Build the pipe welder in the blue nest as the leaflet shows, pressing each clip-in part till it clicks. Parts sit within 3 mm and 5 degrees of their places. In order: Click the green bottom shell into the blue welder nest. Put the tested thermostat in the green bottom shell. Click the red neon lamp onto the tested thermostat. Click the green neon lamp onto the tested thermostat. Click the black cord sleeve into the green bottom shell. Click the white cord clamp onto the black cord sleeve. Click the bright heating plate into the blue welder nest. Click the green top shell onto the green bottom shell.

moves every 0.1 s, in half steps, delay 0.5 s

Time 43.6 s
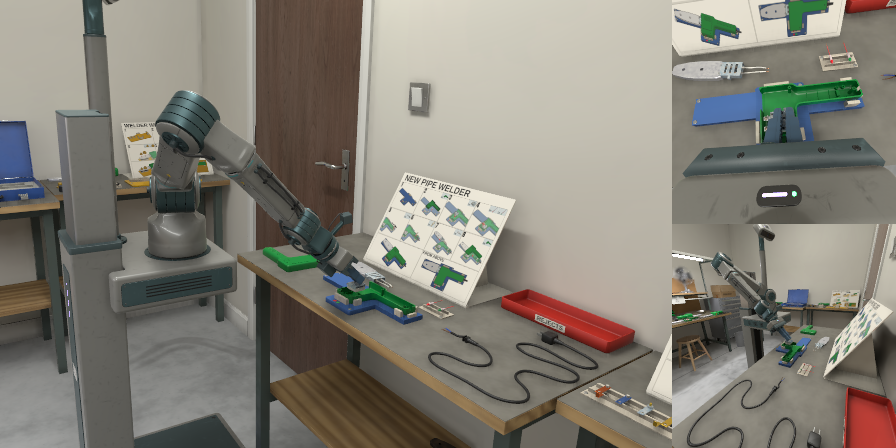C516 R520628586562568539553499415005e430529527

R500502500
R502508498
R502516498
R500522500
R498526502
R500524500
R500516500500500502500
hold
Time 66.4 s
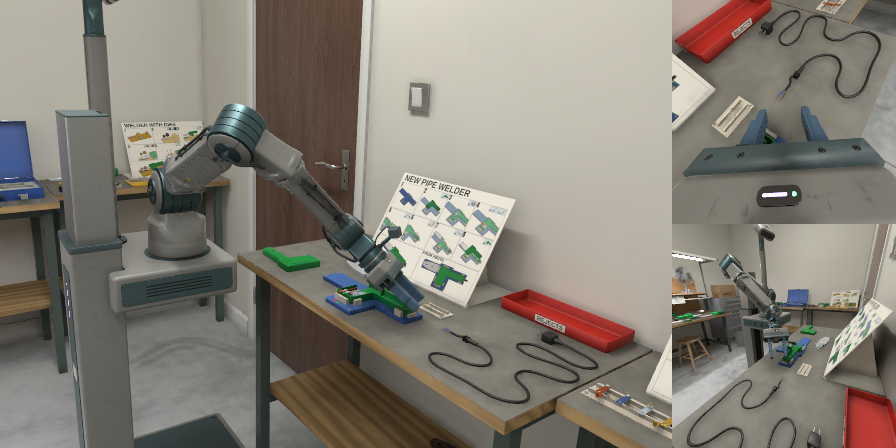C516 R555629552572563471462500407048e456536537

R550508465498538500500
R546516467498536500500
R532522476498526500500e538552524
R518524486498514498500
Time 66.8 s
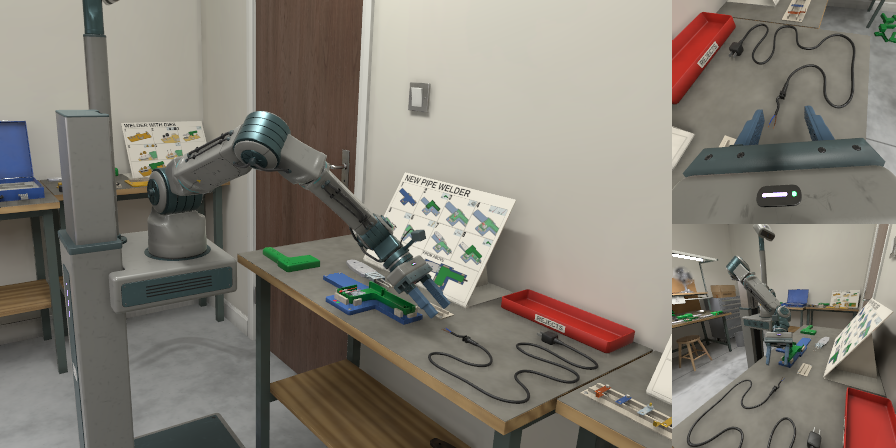C516 R566629544561562452438500422058e468541545

R508516494500506498500
hold
R500500500500500500500
hold
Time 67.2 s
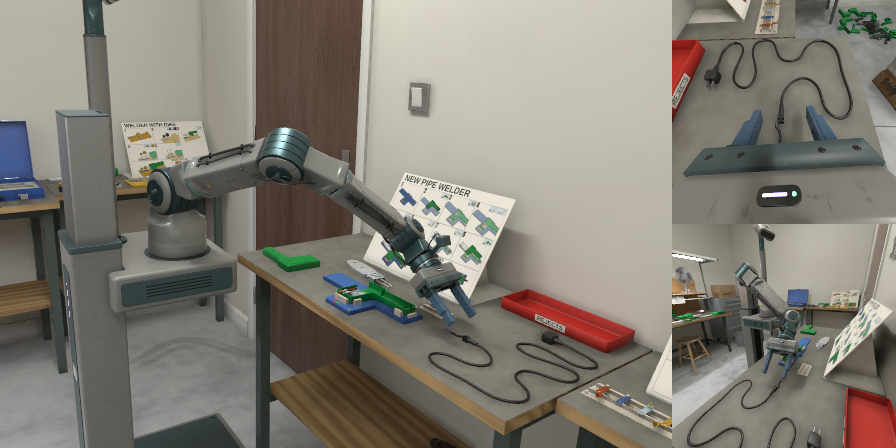C516 R575631537548562438421500438063e476549551

hold
hold
R508510494500500500469
R514522490500498500463
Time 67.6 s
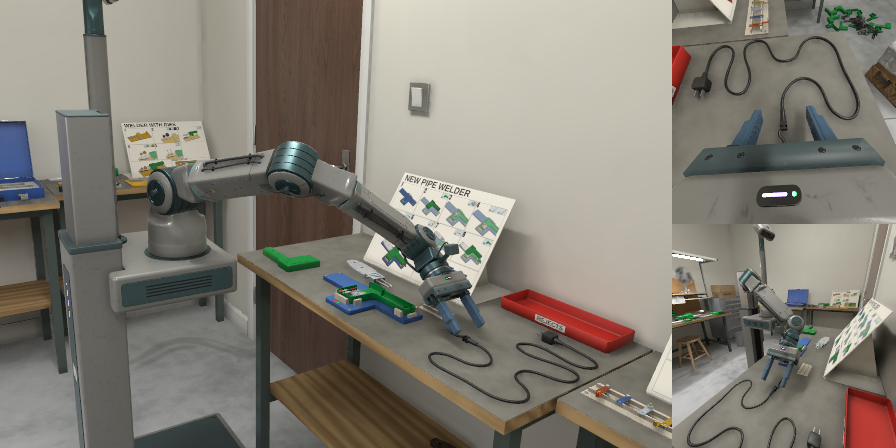C516 R578635535544562435417500444063e479554552

R512532490
R504528494
R500518498
hold
hold
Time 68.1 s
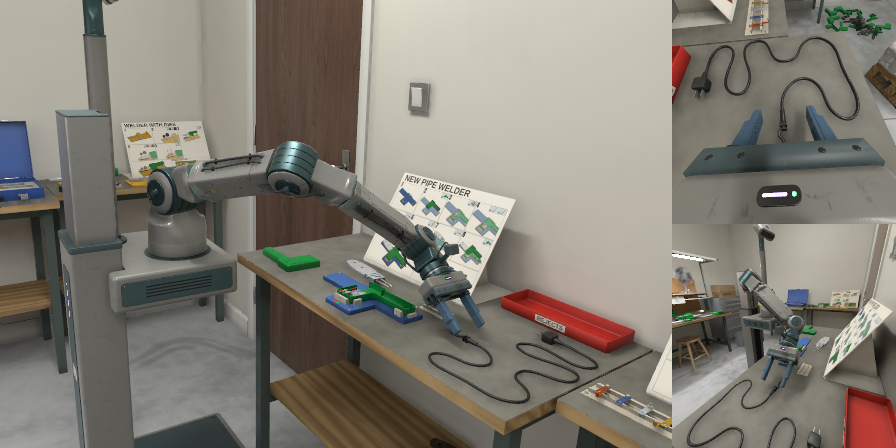C516 R579636534544562435417500444045e480557552

R500500500
hold
hold
R500500500500500500474
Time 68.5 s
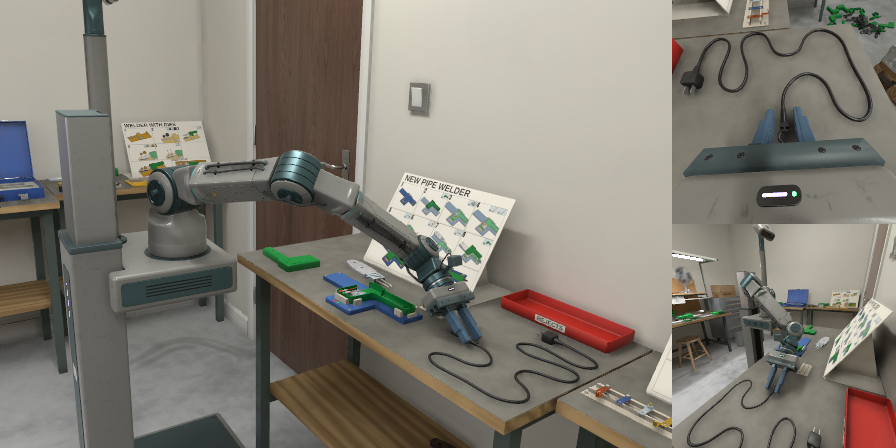C516 R580641533545562435418500443026e481559553

hold
hold
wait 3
R498484500
R498466502
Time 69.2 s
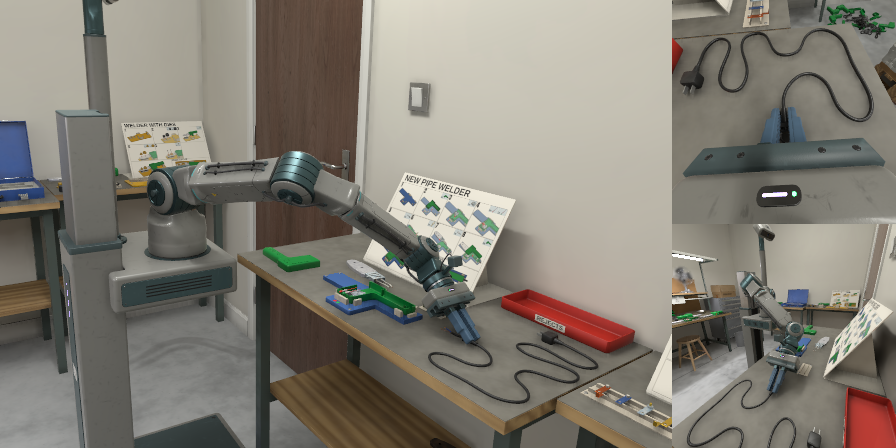C516 R580641533545562435418500443011e481560553

R496438506
R490422512
R480416526
R467424544e478438504
R455444561e480446506
R443468573e484454510
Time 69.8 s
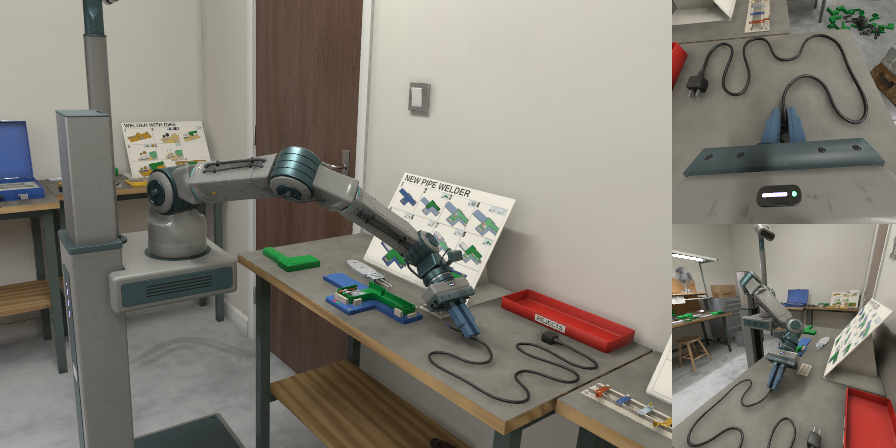C516 R579634534545562435418500443011e479555552

R439494581
R441512581
R449536569500502502500
R461554552
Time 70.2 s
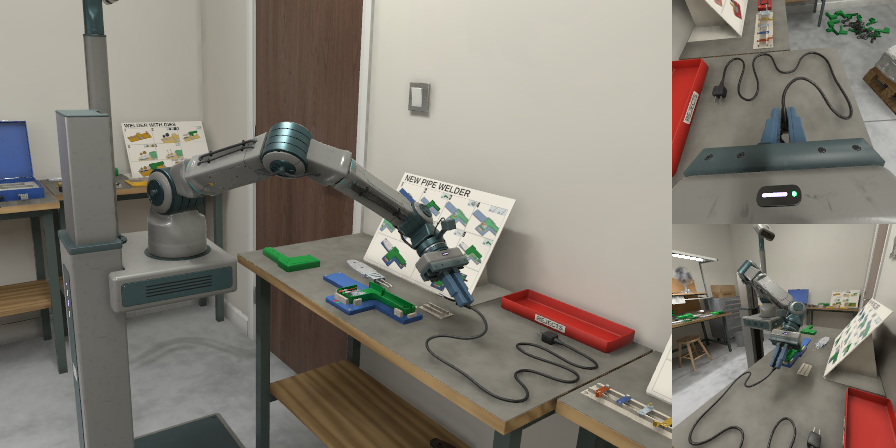C516 R573619542545562435418500443011e474542553

R478556530
R490542514
R496522504
hold
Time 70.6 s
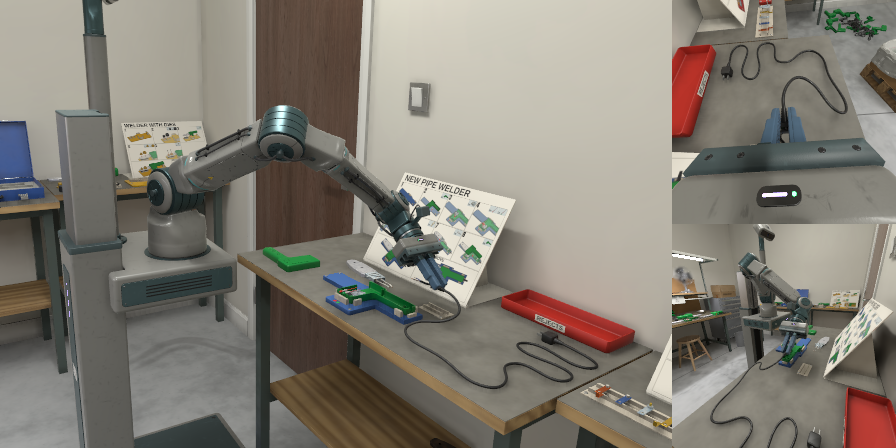C516 R561621559545562435418500443011e474536557

hold
hold
R500500500
Re500506496
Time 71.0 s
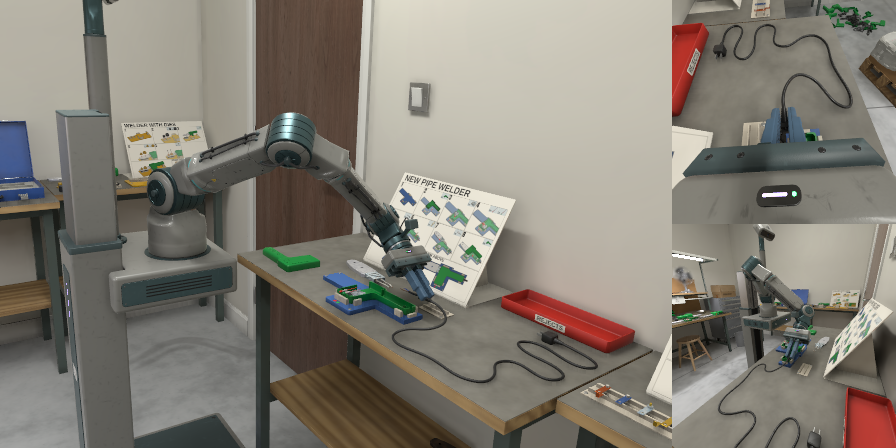C516 R559630563544562435417500444011e477541558

hold
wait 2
R488500494
R478502488498498500500
R472504484
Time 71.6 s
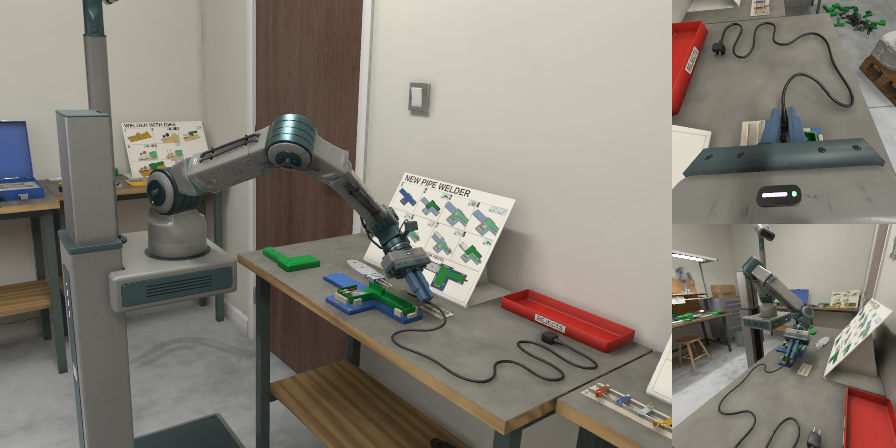C516 R558630563544562435417499444011e477541558

R476506486500500500500
R482506488
R488506494
R494506496
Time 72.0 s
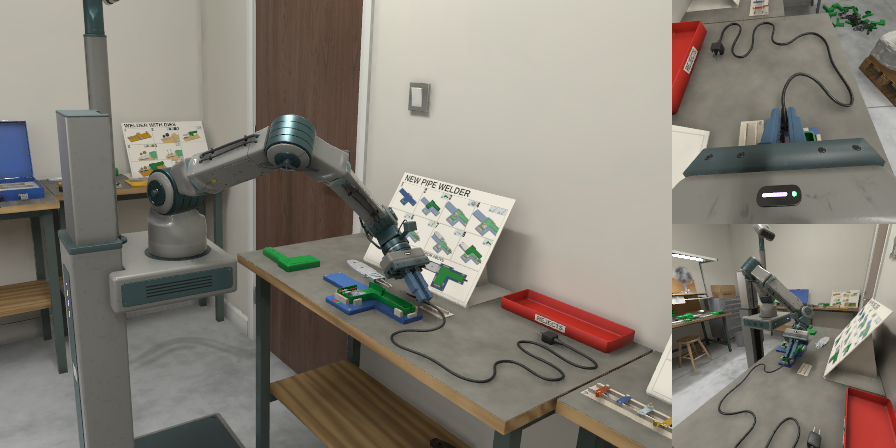C516 R556630562544562435418499443011e476540557

R498508500
R500508500
R500506500
R500504500
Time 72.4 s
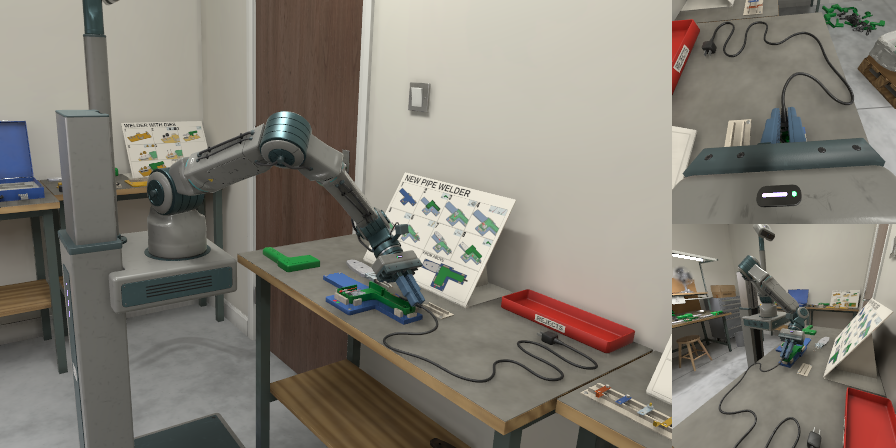C516 R552631559545562435418499443011e474539555

hold
hold
hold
hold
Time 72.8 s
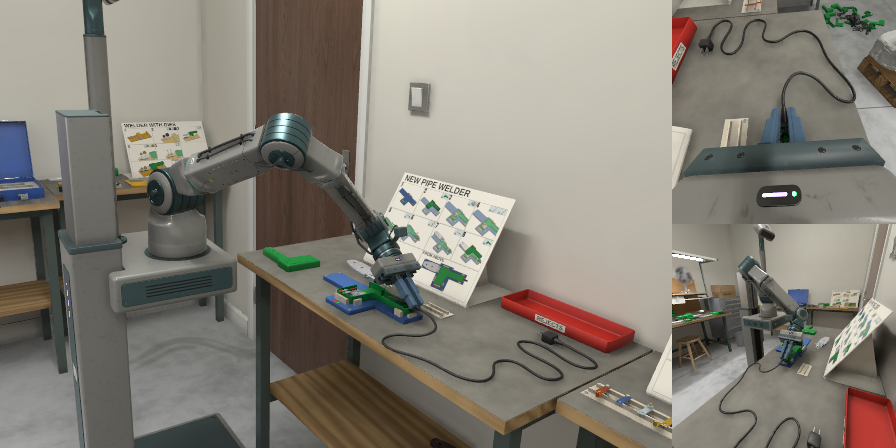C516 R552633559544562435418499443011e475540555

R500496500
R500490500
hold
R500498502
R500506502
R500510500
R500508500
hold
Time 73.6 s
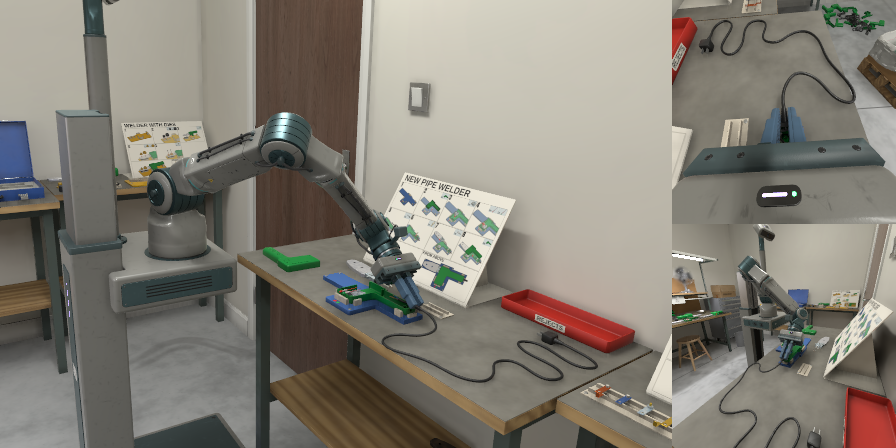C516 R552632559545562435418499443011e474539555

hold
hold
hold
R500496500
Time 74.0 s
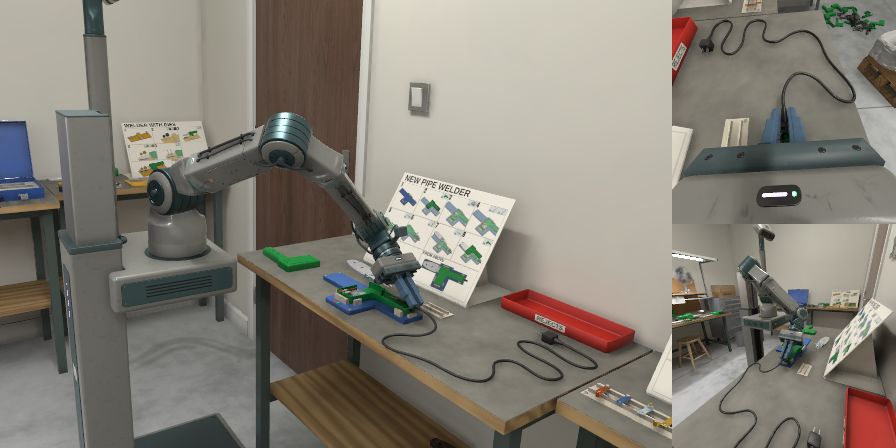C516 R552633559544562435418499443011e475540555

R500490500
hold
R500498498
R500506498
R500510498
R500508500e504514494
Re502508496
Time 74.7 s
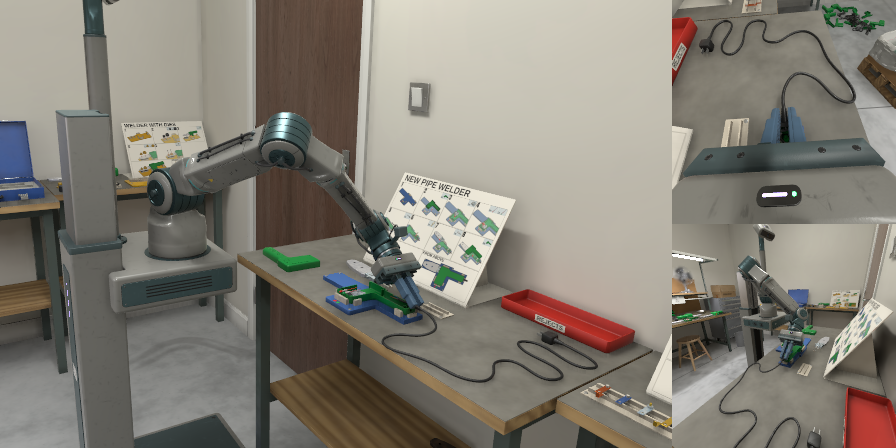C516 R552632559545562435418499443011e474539555

R500500500
hold
hold
hold
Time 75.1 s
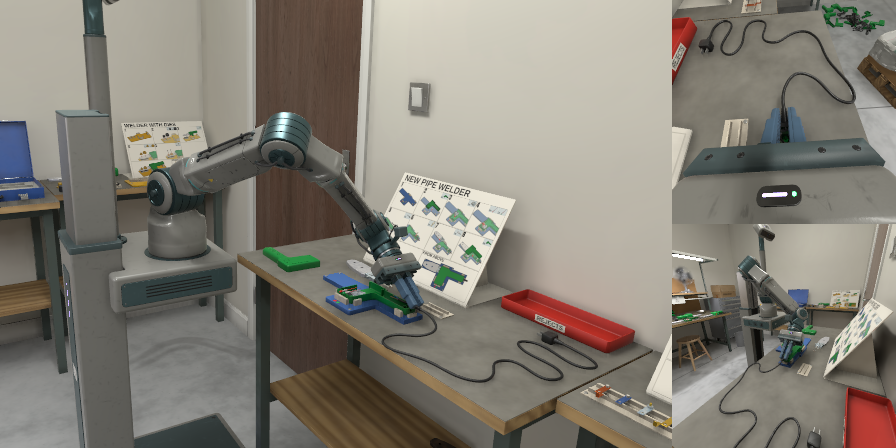C516 R552633559545562435418499443011e475541554

R500504500
R500512500
R500516500
R500518500
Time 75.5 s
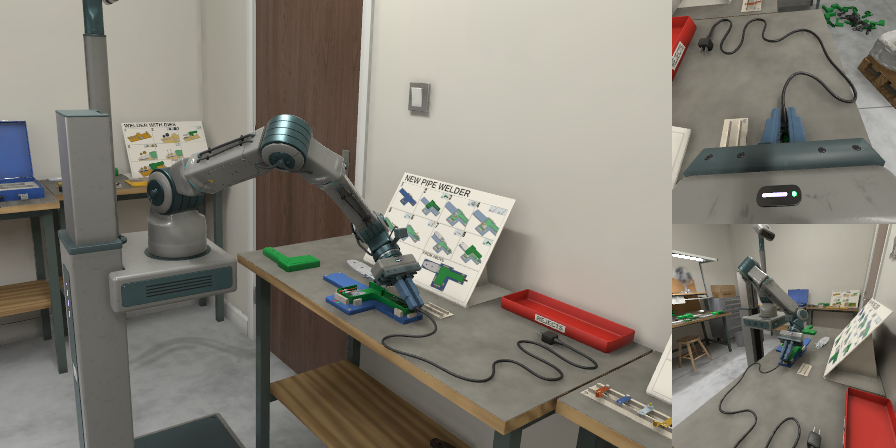C516 R552633559545562435418499443011e475541554

R500516500
R500518500500500500500
R500520500
hold
R500518500
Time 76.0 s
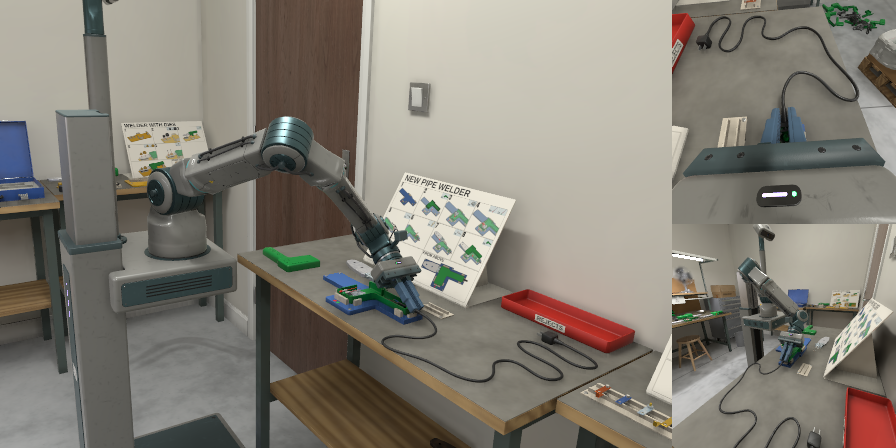C516 R552636559544562435418499443011e476543554

hold
hold
R500514500
R500510500
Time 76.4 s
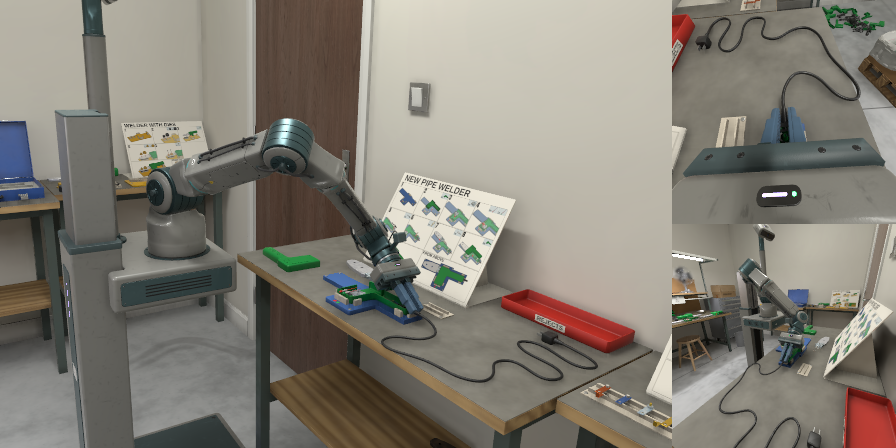C516 R552636559545560434418500443011e476543555

R500504500
R500500500
hold
hold
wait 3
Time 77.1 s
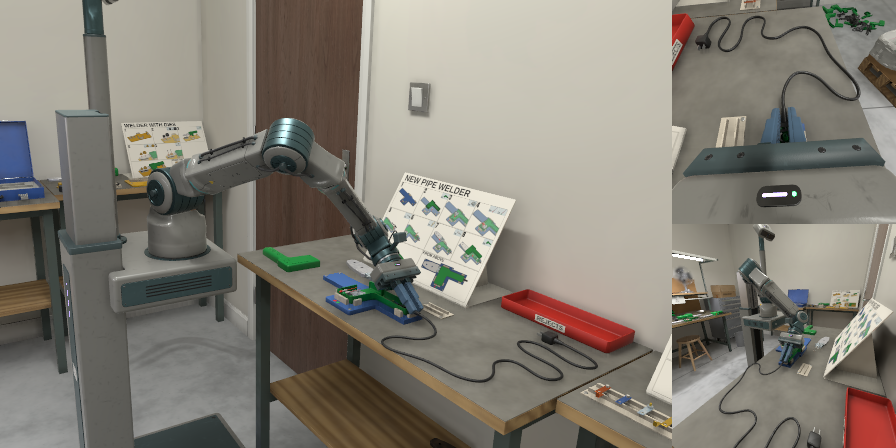C516 R552636559545561435418500443011e476543554

R500500500500500500511
hold
hold
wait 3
R498484502
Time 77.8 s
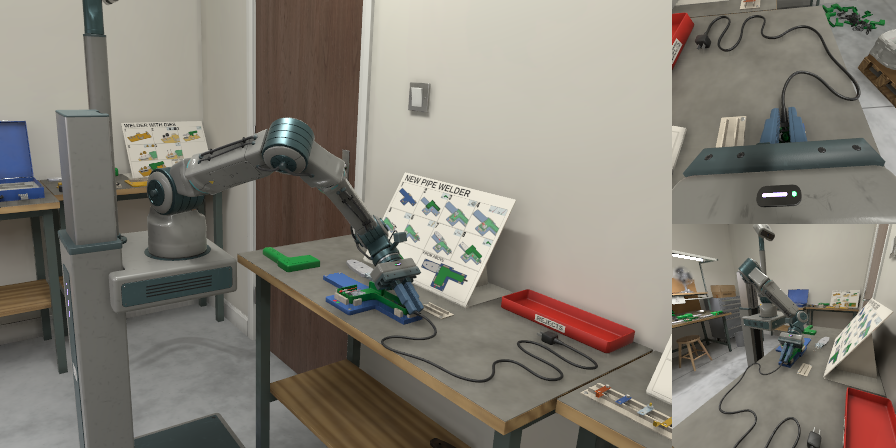C516 R552636559545561435418500443022e476543554

R492468508500500500503
R466464528e486468504
R437472553500498500500e488468508
R421484569e494472518
R417494577498498500503e504480528
R419500583e514490534
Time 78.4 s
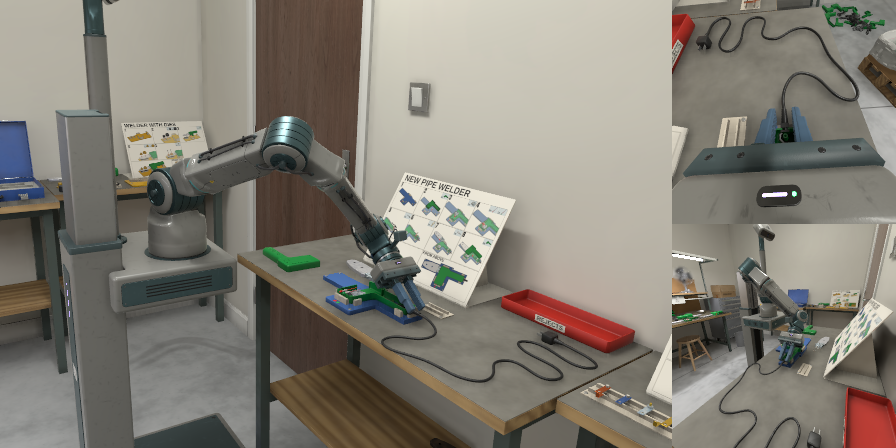C516 R552633560545561435418500443025e475540555

R423500587500498500500e522496540
R427500591e527502548
R431502595498498500504e533508558
R439502601e537516568
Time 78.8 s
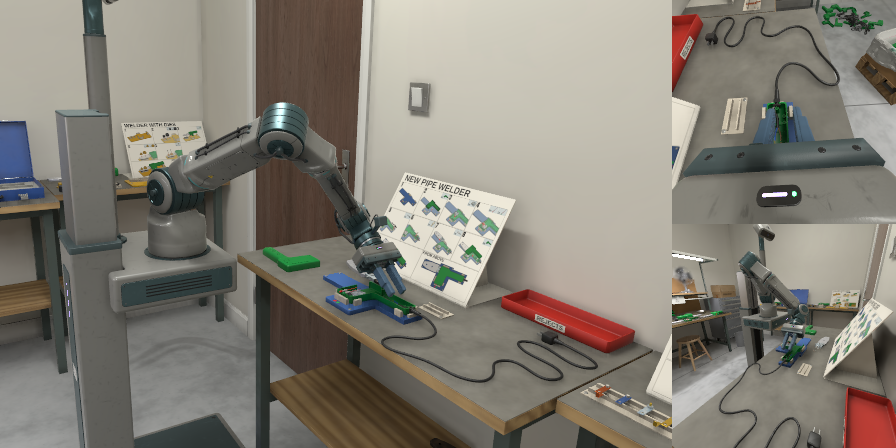C516 R537629573546561435419500442028e473534558

R445500603498498498503e539520576
R455500607e539522584
R465500612498498500500e537526590
R477500614e527514606
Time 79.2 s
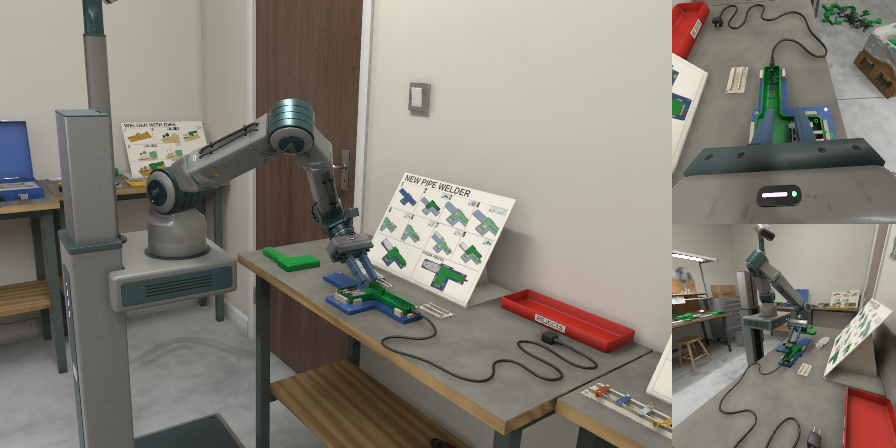C516 R522629592547560436419500441032e479534567

R485500614500498500505e513498620
R497500616500498498500e499488628
R509500616e497502616
R521500614498498500500e493508606
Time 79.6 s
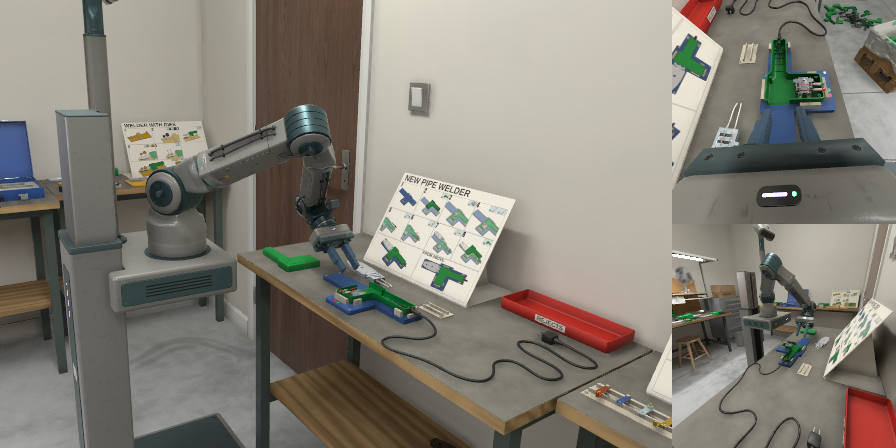C516 R513629614549559436420500440035e487538584

R529500610498496500504e489510600
R537500610500496498500
R545500609500496498500
R555502603
